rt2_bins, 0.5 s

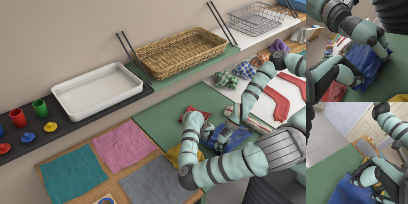R 348 101 44, 0 3 -100, 1 100 3, 0, tips 12 31 105, 19 42 105, 4 44 105. L 433 102 45, 0 -1 -100, 0 100 -1, 0, tips 12 -27 105, 17 -39 104, 2 -38 105. Base. Camera -146 796 1028, 64 -42 -65, -58 -81 -4

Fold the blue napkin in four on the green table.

0 127 112 152 134 128 128 255 128 128 128 128 128 128 128 128 128 128 113 150 140 128 126 255 128 128 128 128 128 128 128 128 128 128 128 128
